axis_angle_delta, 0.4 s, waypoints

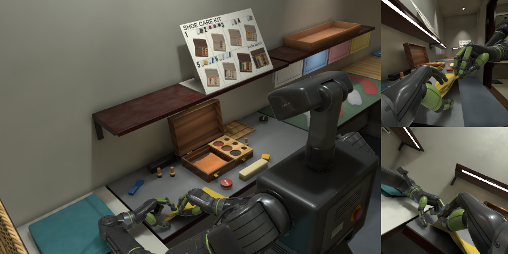R 430 140 78, 63 37 -68, 68 15 72, 0, tips 14 37 125, 25 45 124, 7 49 126, -10 43 56, -22 42 51. L 472 161 34, -44 -67 -60, -39 74 -55, 46, tips 15 -17 124, 24 -77 125, 6 -77 125, -10 -40 66, -22 -39 60. Base. Camera -331 658 913, 69 -54 -48, -64 -77 -6

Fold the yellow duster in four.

right position: 0.0 0.0 0.0; gripper: 0.0; thumb: 0.3 2.1 -0.8; index: -0.4 -0.8 -0.4; middle: -0.2 -1.0 -0.6; ring: 0.0 0.0 0.0; little: 0.0 0.0 0.0
left position: -0.3 -1.6 -0.2; rotation: 0.30 0.95 -0.01 0.9; gripper: 4.6; thumb: 0.0 0.1 0.0; index: 0.0 -0.1 0.0; middle: 0.0 0.0 0.1; ring: 0.0 0.0 0.0; little: 0.1 0.0 -0.1
base: 0.0 0.0 0.0
